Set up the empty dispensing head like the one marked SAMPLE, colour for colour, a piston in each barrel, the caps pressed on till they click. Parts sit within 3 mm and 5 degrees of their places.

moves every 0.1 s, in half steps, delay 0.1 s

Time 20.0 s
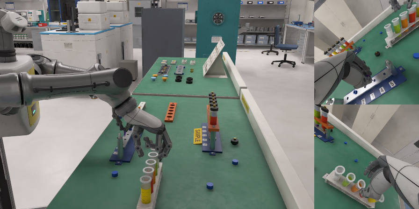C520 R499601443500600500599500487041t514522634i526579635m506579635r489544571e402542397 L471614519500600501401500514003t517459634i526441636m507439635r489454561e446588608

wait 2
L498500502
L500510498
L502520498498498500500
L500526500
L496526502
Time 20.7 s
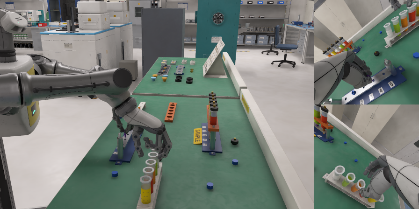C520 R499601443500600500599500487041t514522634i526579635m506579635r489544571e402542397 L471617518500600500401500513003t517459634i526441636m507439635r489454561e445590608

L496524502
L496522502t501493498i499504499m500503499
L496514502t500498500i500501500m500501500
L498506502t500501500i500499500m500499500
hold
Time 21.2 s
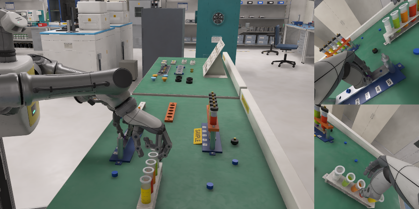C520 R499601443500600500599500487041t514522634i526579635m506579635r489544571e402542397 L471623519500600499401500513005t517460634i526440636m507439635r489454561e444594609

Lt500500499i500499500m500499500
Lt500501500i500499500m500499500
Lt499504500i500496500m500496500
Lt499508500i500489500m500491500r500501504
L496498502i500491500r500502507
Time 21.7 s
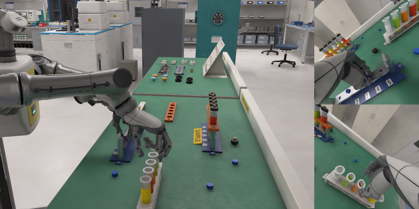C520 R499602443500600500599500487041t514522634i526579635m506579635r489544571e402542397 L471623519500600499401500513010t516463634i526438636m507436635r489454561e444594609

Lm500496500r500503507
Lr500501505
L498492502r500500504
L498476504
L499458512
